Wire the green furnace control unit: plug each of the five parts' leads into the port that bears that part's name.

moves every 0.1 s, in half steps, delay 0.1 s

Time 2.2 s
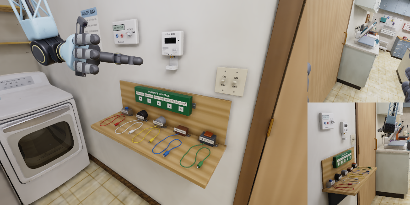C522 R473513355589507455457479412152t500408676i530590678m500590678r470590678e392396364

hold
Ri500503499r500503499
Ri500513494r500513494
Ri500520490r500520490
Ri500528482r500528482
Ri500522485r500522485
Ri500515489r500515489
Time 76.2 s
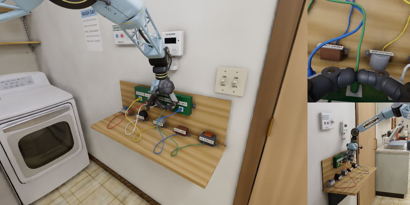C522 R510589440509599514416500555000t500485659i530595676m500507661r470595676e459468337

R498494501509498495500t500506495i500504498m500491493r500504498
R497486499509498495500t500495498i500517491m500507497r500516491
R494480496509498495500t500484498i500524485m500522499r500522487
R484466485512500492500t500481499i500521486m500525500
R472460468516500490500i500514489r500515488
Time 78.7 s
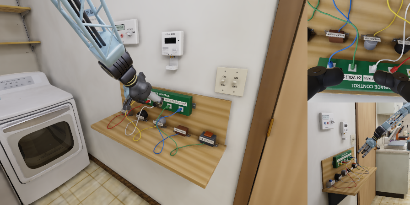C522 R490572415534577554416500554043t500466658i530625657m500532660r470625657e450450287

hold
hold
hold
hold
hold
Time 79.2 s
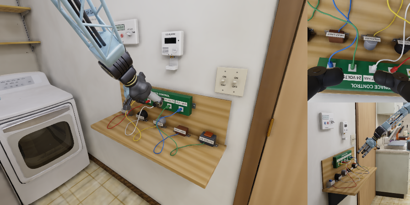C522 R490572415534577554416500554043t500466658i530625657m500532660r470625657e450450287

done
